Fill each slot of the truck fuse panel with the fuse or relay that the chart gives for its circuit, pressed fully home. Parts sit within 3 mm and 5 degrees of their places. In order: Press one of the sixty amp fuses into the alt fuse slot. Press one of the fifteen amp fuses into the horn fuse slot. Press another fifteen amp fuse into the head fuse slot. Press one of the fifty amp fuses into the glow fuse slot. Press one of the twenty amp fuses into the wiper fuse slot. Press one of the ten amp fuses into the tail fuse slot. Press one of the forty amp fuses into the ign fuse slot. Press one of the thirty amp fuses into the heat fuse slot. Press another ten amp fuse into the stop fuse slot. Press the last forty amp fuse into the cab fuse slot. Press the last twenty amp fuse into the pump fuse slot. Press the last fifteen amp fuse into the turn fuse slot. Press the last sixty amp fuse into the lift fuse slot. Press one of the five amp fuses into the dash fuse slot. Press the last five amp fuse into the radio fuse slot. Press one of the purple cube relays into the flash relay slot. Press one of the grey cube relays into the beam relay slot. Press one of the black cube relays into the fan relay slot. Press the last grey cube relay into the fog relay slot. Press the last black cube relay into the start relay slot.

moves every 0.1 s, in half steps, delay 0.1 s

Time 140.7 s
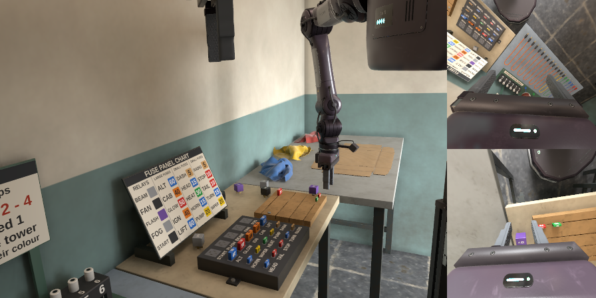C514 R585614551500600500447500415042e577470561 L495499386500600500516500401110e555418342

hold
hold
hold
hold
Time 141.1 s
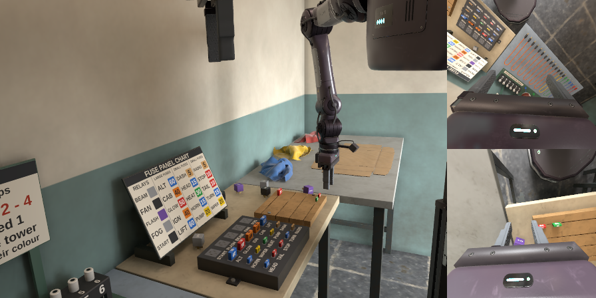C514 R585614551500600500447500415042e577470561 L495499386500600500516500401110e555418342

hold
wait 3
R495500506505506509497
R485500515513512519500
R472500525526522536500
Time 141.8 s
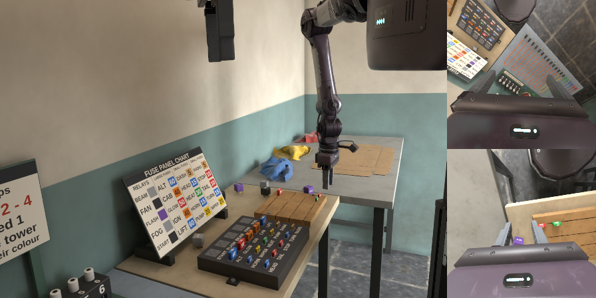C514 R584614552497600502446500416042e578470561 L495499386500600500516500401110e555418342

R458498536538530548500
R457498542545532551500
R462498542546532545500
R471498535539528535500e554574478
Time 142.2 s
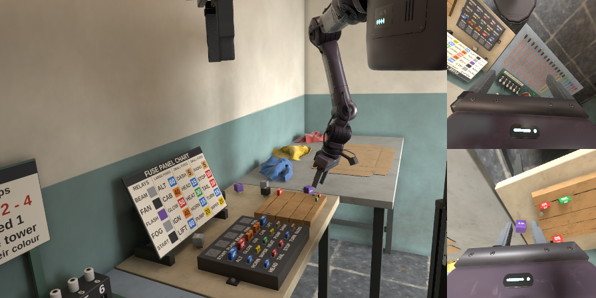C514 R576614559470591529430500428039e586478560 L495499386500600500516500401110e555418342

R477498527532522527500
R484500517524514520500
R491500509515508511500
R498500504506504505500
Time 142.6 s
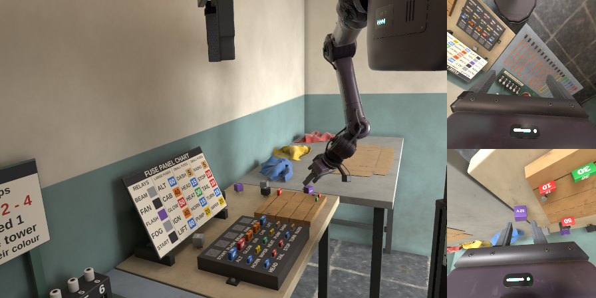C514 R570614566460573555419500441039e596492556 L495499386500600500516500401110e555418342

hold
hold
hold
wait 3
R503512499
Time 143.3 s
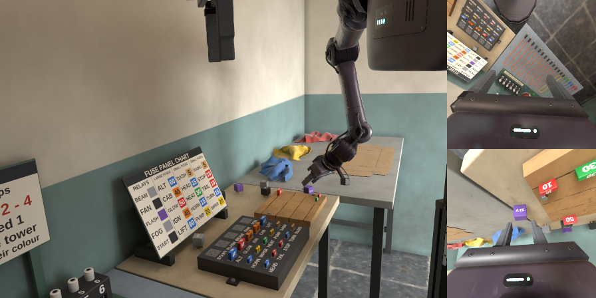C514 R570615566459571558418499443039e597494554 L495499386500600500516500401110e555418342

R503524499500502500500
R503526497
R503524497
R501520498
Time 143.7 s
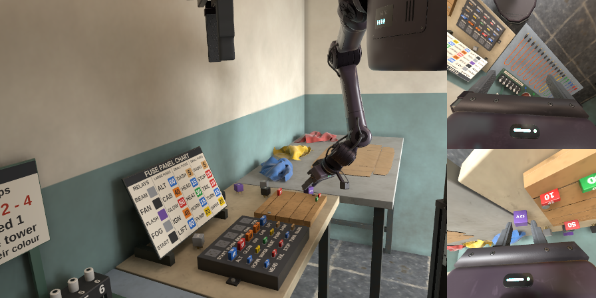C514 R570619566460571558418499443039e599497553 L495499386500600500516500401110e555418342

R501514498500500500461
hold
hold
hold
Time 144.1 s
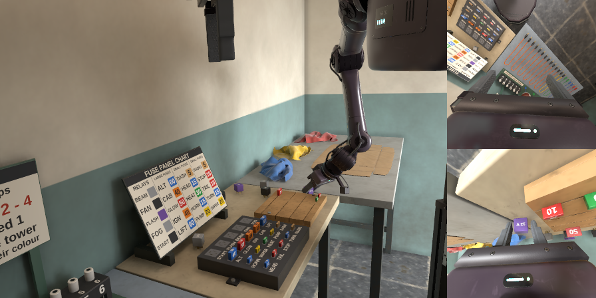C514 R570622566460571558418499443039e600500551 L495499386500600500516500401110e555418342

hold
hold
hold
Re481502503
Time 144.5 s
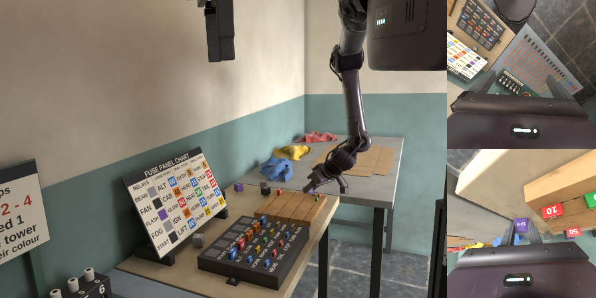C514 R570622566460571558418499443027e600500551 L495499386500600500516500401110e555418342

Re467502505
Re467500505
Re468500503
Re468502503
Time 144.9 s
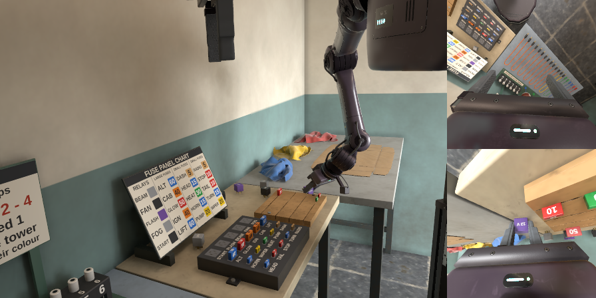C514 R570622566460571558418499443027e595500552 L495499386500600500516500401110e555418342

Re469502501
Re471502500
Re471500500
R503484499
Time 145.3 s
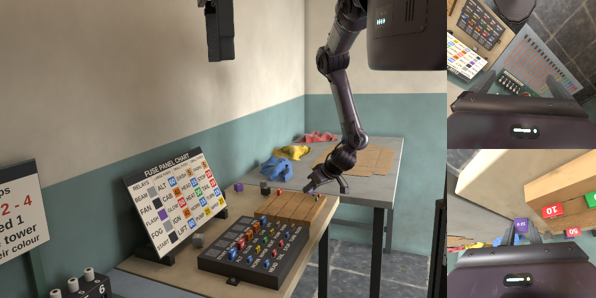C514 R570622566460571558418499443027e588500552 L495499386500600500516500401110e555418342

R501466498
R503466499495498496500
R502478496485494489500
R499494493470488478500
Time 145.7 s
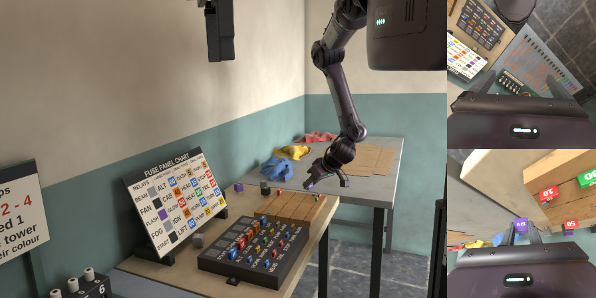C514 R570617566461574555418500442027e585495555 L495499386500600500516500401110e555418342

R499504488457482468500
R502506486447480457500
R505506485444478449500
R511502485444478444500
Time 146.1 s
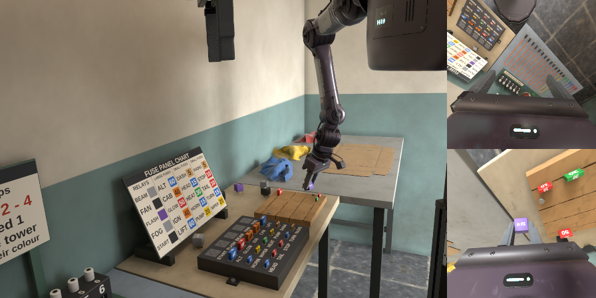C514 R570618564479595523427500431027e579478560 L495499386500600500516500401110e555418342

R512498488446478443500
R511496490451478443500
R510494491455480445500
R508494492463484451500e466586474
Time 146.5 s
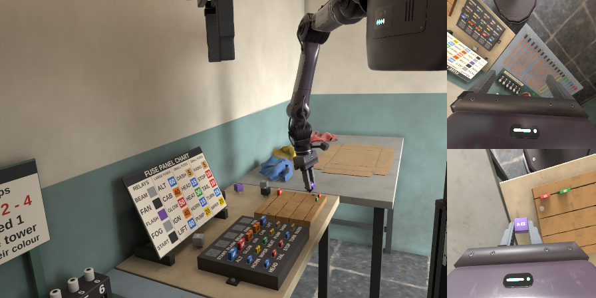C514 R572618562520597486440501420027e575475560 L495499386500600500516500401110e555418342

R508494488468486455500e443600457
R505496489474486460500e428604440
R507500490480488467500e426602421
R505502494485492476500e431600408
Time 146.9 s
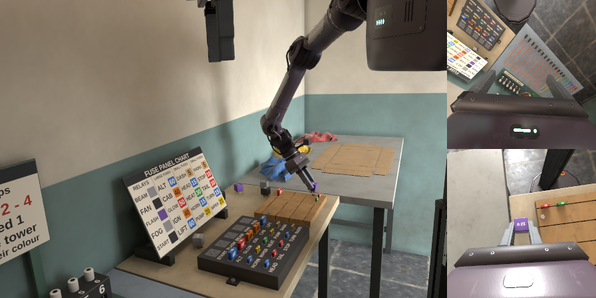C514 R574617561552580469448500414027e565494551 L495499386500600500515500401110e555418342

R499502497491494485500
R495502498495494491500
R496502498
R501504498
